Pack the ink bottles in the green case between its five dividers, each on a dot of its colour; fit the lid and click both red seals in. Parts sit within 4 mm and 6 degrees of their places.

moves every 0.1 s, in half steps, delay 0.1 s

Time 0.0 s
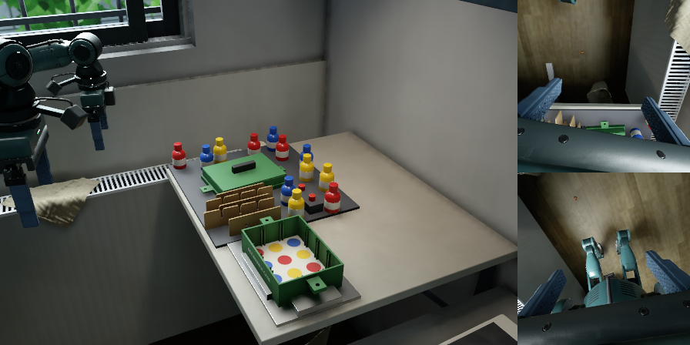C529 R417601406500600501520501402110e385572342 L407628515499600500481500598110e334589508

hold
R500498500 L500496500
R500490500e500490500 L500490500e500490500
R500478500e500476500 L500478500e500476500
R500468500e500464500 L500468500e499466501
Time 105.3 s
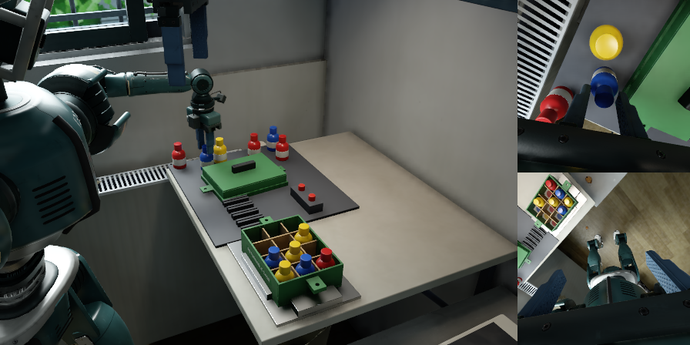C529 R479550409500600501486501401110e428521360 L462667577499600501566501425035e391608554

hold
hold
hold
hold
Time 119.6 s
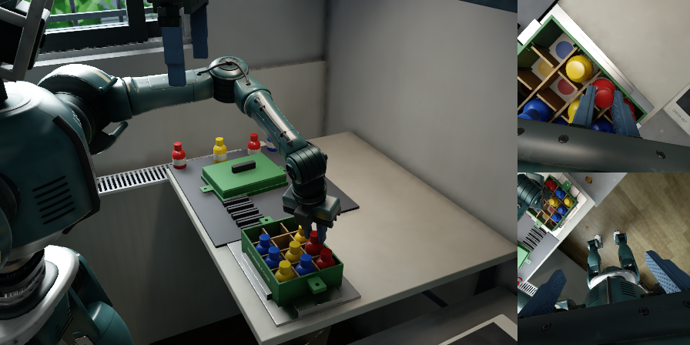C529 R479550409500600501486501401110e428521359 L533665461515596523583501444022e486589508

hold
hold
L499502501500500500513
hold
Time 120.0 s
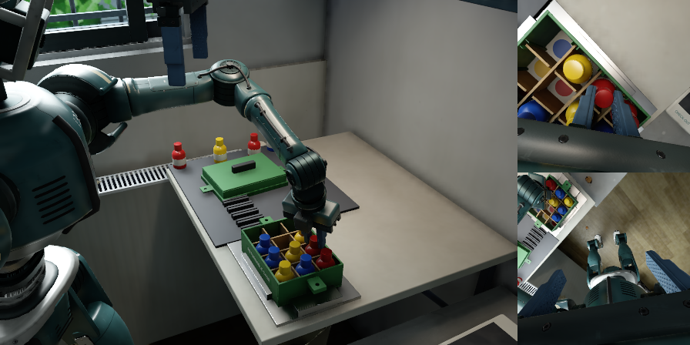C529 R479550409500600501486501401110e428521360 L533666461515596524583501444030e486590508

hold
hold
L500496500
L500476500
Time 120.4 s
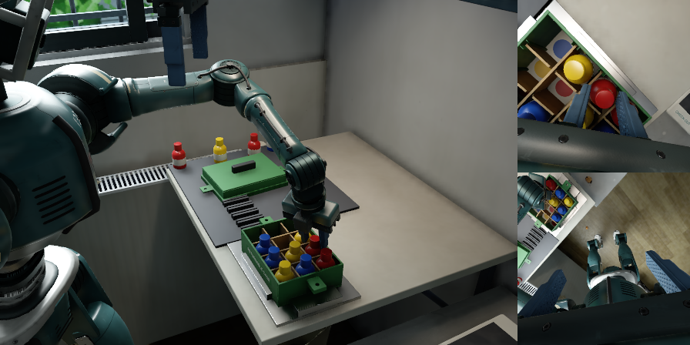C529 R479550409500600501486501401110e428521360 L533666461515596524583501444035e486590508

L496456507
L482454538499500501500
L468462568497500503500
L460476588494500503500
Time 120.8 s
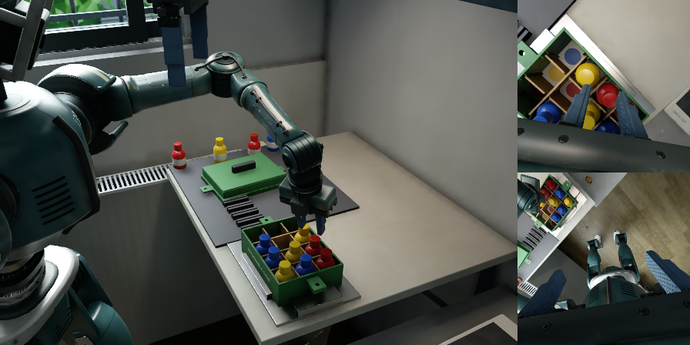C529 R479550409500600501486501401110e428521359 L528656471514597522583501444035e482585518

L456486593494500503500
L455490594496500504500e433496585
L455492594496500504500e428498578
L453494593496500504500e423504573
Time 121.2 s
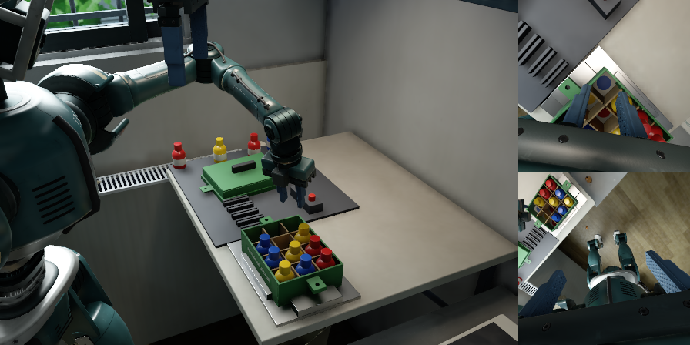C529 R479550409500600501487501401110e428521359 L519654489512598518583500444035e467585537

L453498596496500504500e417512567
L455498597496500504500e411516562
L453498596496500504500e406518555
L452498597494500503500e404520545
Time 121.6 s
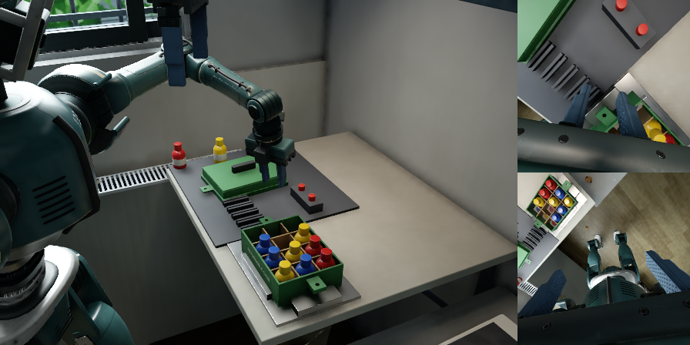C529 R479550409500600501486501401110e428521359 L509654511509598515583501444035e447588551

L453500598496500504500
L452502600496500504500
L453500598496500504500
L455500597494500503500
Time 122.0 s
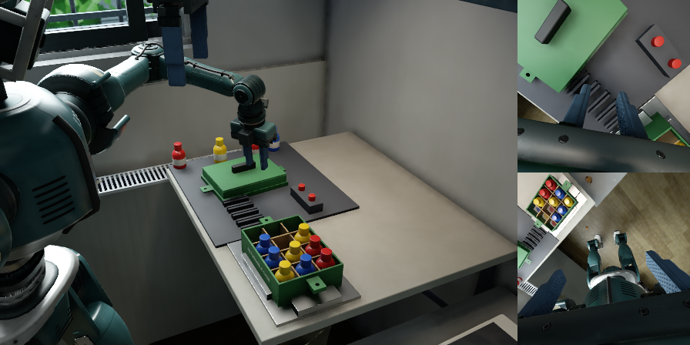C529 R479550409500600501486501401110e428521359 L497653535506599510583501444035e427594558

L453502596496500504500
L453502596496500504500
L455502594496500504500e441520500
L455502594496500504500e449524497
